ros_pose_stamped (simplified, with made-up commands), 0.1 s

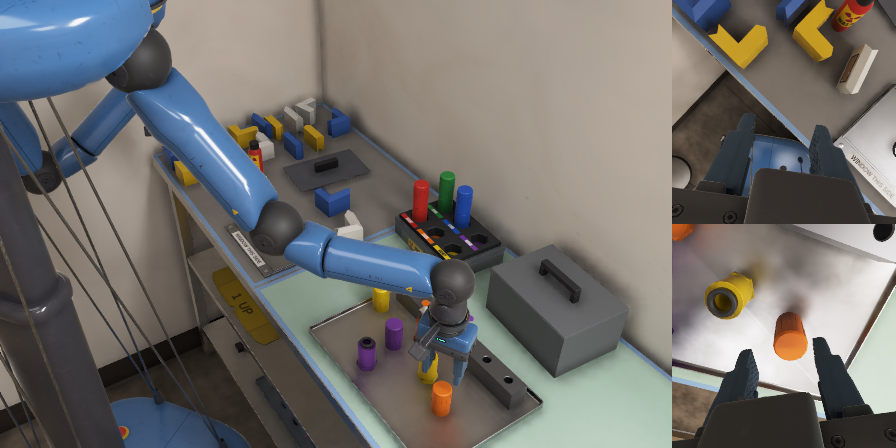R 87 -765 108, 2 0 -100, -10 -99 -1, 50. L 457 26 213, 34 0 -94, 0 -100 0, 50. Base. Camera -739 -946 1104, 71 33 -62, 40 -91 -3
right_pose: {position: {x: 0.0868, y: -0.7654, z: 0.1078}, orientation: {x: -0.999, y: 0.051, z: -0.012, w: 0.002}}
right_gripper: {position: 0.0501}
left_pose: {position: {x: 0.4567, y: 0.0260, z: 0.2129}, orientation: {x: -0.985, y: 0.000, z: -0.174, w: 0.001}}
left_gripper: {position: 0.0496}
base: {forward: 0.0000, left: 0.0000, turn_left: 0.000}

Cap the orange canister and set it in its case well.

right_pose: {position: {x: 0.0789, y: -0.7699, z: 0.0963}, orientation: {x: -0.999, y: 0.044, z: 0.001, w: -0.001}}
left_pose: {position: {x: 0.4569, y: 0.0262, z: 0.2128}, orientation: {x: -0.985, y: 0.000, z: -0.174, w: 0.001}}
base: {forward: 0.0000, left: 0.0002, turn_left: 0.000}
